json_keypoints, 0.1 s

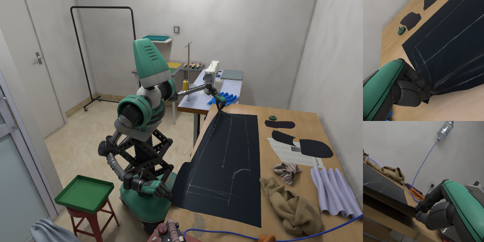R 379 -488 848, 77 0 -64, 64 0 77, 0, tips 15 36 125, 24 48 125, 6 50 127, -10 43 56, -22 42 51. L 441 520 849, 1 0 -100, -100 -1 -1, 0, tips 14 -39 125, 22 -49 125, 4 -48 125, -13 -47 122, -28 -49 109. Base. Camera 698 -1187 1731, -29 81 -51, 94 33 -1
{"right": {"points": [286.7, -487.8, 924.9, 372.8, -488.4, 840.7, 385.5, -488.4, 856.1], "thumb": [15.0, 36.0, 124.8], "index": [23.7, 48.5, 125.2], "middle": [6.2, 50.2, 126.5], "ring": [-10.1, 43.4, 55.9], "little": [-22.0, 42.0, 51.0]}, "left": {"points": [439.7, 519.5, 968.6, 430.9, 519.6, 848.5, 450.9, 519.8, 848.7], "thumb": [14.0, -38.5, 125.2], "index": [21.5, -48.9, 125.2], "middle": [3.6, -47.7, 125.5], "ring": [-12.8, -47.3, 121.8], "little": [-27.9, -49.2, 109.1]}, "base": [0.0, 0.0, 0.000]}

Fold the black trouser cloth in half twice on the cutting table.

{"right": {"points": [288.5, -487.4, 927.1, 374.2, -488.1, 842.5, 387.0, -488.0, 857.9], "thumb": [19.3, 73.0, 105.8], "index": [18.0, 30.9, 116.4], "middle": [4.2, 30.6, 114.4], "ring": [-9.8, 43.7, 55.3], "little": [-21.4, 41.3, 51.3]}, "left": {"points": [440.2, 519.7, 969.4, 431.4, 519.8, 849.3, 451.4, 520.0, 849.5], "thumb": [19.5, -76.6, 105.6], "index": [18.5, -28.9, 115.5], "middle": [4.7, -37.5, 119.7], "ring": [-12.8, -47.5, 121.8], "little": [-27.7, -49.4, 109.1]}, "base": [0.0, -0.1, 0.000]}
